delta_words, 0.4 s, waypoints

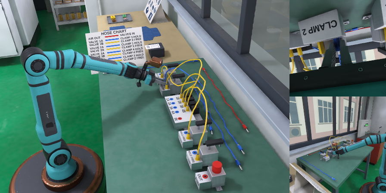R 55 937 1551, 90 44 2, -3 0 100, 11. Base. Camera 1001, -4 55 83, 100 7 0

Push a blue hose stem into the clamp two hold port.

R right 0 tipleft 1 open 12 B500499500
